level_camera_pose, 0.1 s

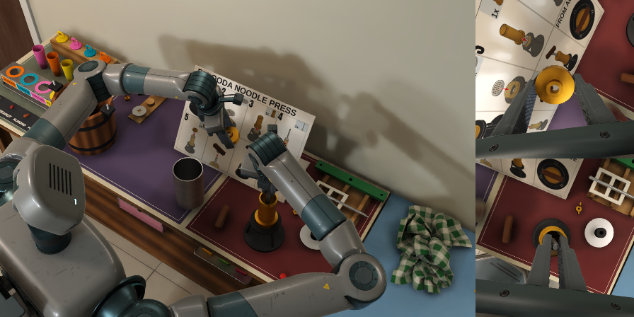R 112 1183 846, 9 96 28, 95 0 -30, 11. L 3 1215 1064, 29 94 20, 5 19 -98, 58. Base. Camera 2198, 2 78 63, 100 -2 0
R528796461509596528595500470011 L501804516529594520505519402058 B500500500

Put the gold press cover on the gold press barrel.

R528796461509596528595500470045 L502802513530593520512517402048
